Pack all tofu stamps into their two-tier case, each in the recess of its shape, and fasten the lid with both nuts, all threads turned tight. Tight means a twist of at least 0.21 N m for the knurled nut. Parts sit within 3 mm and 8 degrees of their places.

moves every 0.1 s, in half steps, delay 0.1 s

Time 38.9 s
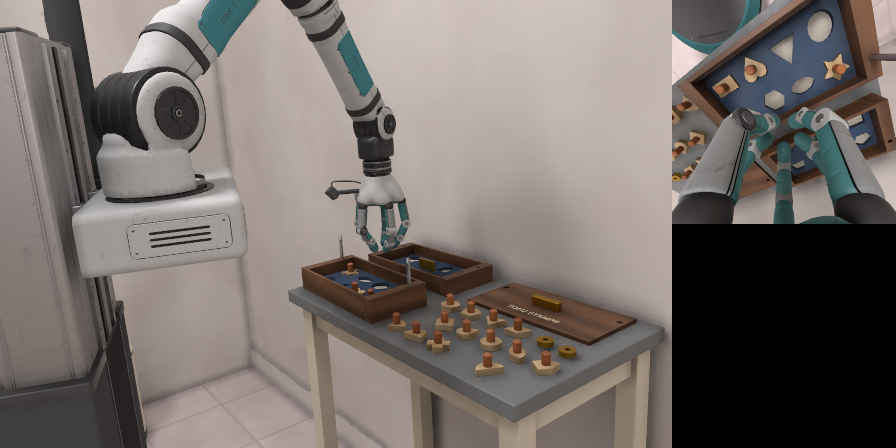C514 R520589552500600501579500561027t500479647i521493646m512517646r487518646l479493647e477449501

R574484415500508500500
R574488415500508500500
R576490415498506500500
R576494415498506500500
R574500415498506498500
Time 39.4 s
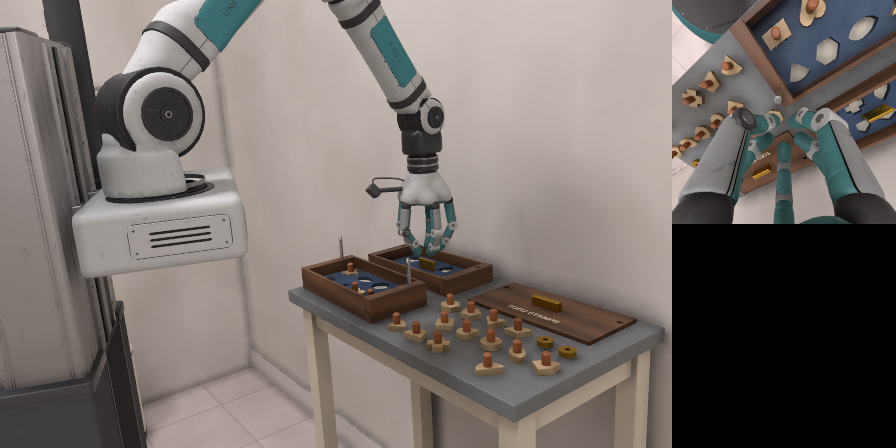C514 R540586529499600501583500556027t500479647i521493646m512517646r487518646l479493647e486447488

R573510417498506498500
R571520418500508500500
R566538423500508500500
R558556432498506498500
R537570454498504498500
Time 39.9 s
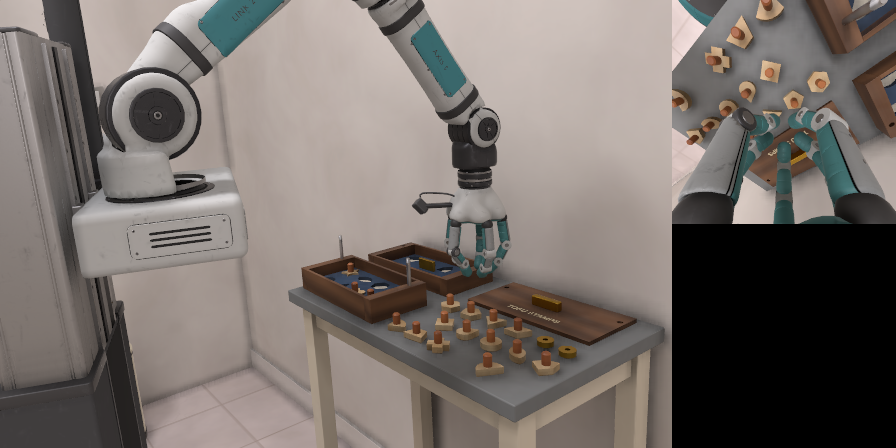C514 R559595508499600500586500550027t500479647i521493646m512517646r487518646l479493647e499455480

R519570475500504498500
R506548491
R501524496
hold
R498500498500500500500
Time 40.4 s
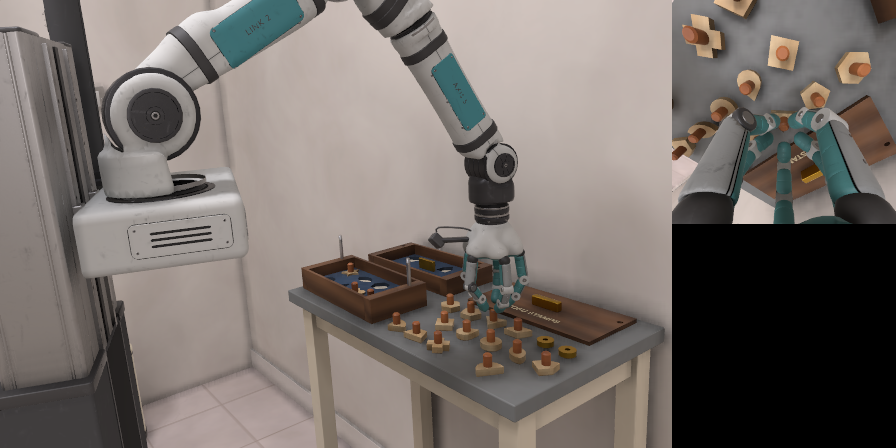C514 R562606505500600500587500549027t500479647i521493646m512517646r487518646l479493647e505462480

R498498500
hold
Rt500503500i499500500m500499500r501499500l502501500
R498506498t500506500i496501500m498496500r502496500l505502500
R501514496
R501516496t500506499i496502500m497496500r503496500l505502499
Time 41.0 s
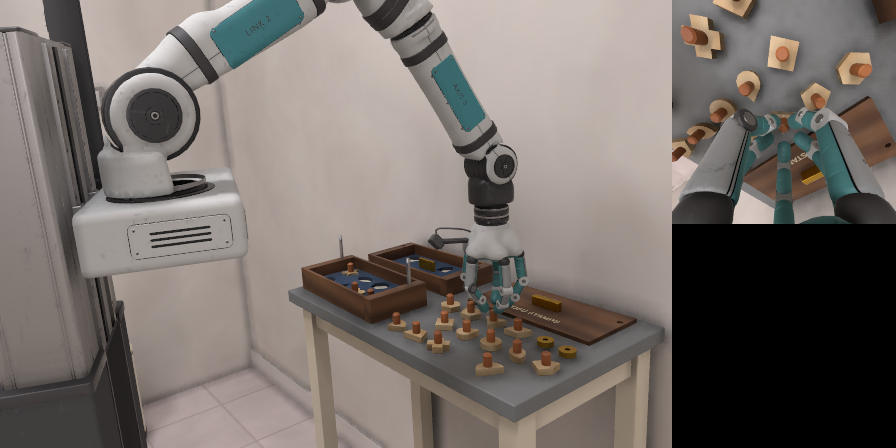C514 R561608505500600500587500549022t500482647i519494647m512516646r488516646l482494647e505464481

R500512498t500506500i495502500m497496500r503496500l506502500
R498508498t500505500i495502500r503496500
R498504498t500505500i495501500m497496500r503496500l505501500
Rt500500499i495502500m499500500r501500500l506502500
Rt500500499i495502499l502501499
